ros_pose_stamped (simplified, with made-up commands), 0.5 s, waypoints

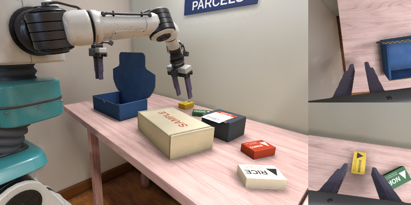R 705 -279 880, 34 -8 -94, -27 -96 -1, 69. L 536 189 952, 0 0 -100, -21 -98 0, 30. Base. Camera -207 -701 1110, 80 54 -27, 56 -83 1
right_pose: {position: {x: 0.7053, y: -0.2790, z: 0.8799}, orientation: {x: 0.974, y: -0.136, z: 0.179, w: 0.018}}
right_gripper: {position: 0.0691}
left_pose: {position: {x: 0.5355, y: 0.1887, z: 0.9524}, orientation: {x: -0.995, y: 0.104, z: 0.000, w: 0.001}}
left_gripper: {position: 0.0299}
base: {forward: 0.0000, left: 0.0000, turn_left: 0.000}

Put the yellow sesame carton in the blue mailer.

right_pose: {position: {x: 0.7305, y: -0.2828, z: 0.8198}, orientation: {x: 0.970, y: -0.157, z: 0.184, w: 0.027}}
left_pose: {position: {x: 0.5355, y: 0.1888, z: 0.9522}, orientation: {x: -0.995, y: 0.104, z: 0.001, w: 0.001}}
base: {forward: 0.0000, left: -0.0001, turn_left: 0.000}
